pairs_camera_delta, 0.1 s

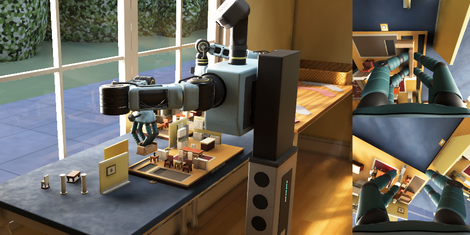R 117 -117 2195, -2 96 27, -4 26 -96, 57, tips 19 -36 131, 19 37 131, -19 36 131, -19 -36 131. L -121 93 1772, -1 97 26, -83 -15 53, 5, tips 19 10 130, 19 -11 131, -19 -11 130, -19 10 130. Base. Camera 671, 1 -96 -27

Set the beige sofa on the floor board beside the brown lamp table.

R: position x=+0 y=+0 z=+0 grip=+1 thumb thumb_x=+0 thumb_y=+0 thumb_z=+0 index index_x=+0 index_y=+0 index_z=+0 middle middle_x=+0 middle_y=+0 middle_z=+0 ring ring_x=+0 ring_y=+0 ring_z=+0 | L: position x=+0 y=+39 z=+9 rotation rx=-0.2 ry=-0.5 rz=-0.2 grip=-5 thumb thumb_x=+0 thumb_y=-10 thumb_z=-5 index index_x=+0 index_y=+16 index_z=-8 middle middle_x=+0 middle_y=+15 middle_z=-7 ring ring_x=+0 ring_y=-15 ring_z=-7 | base forward=+0 left=+0 turn_left=+0.0
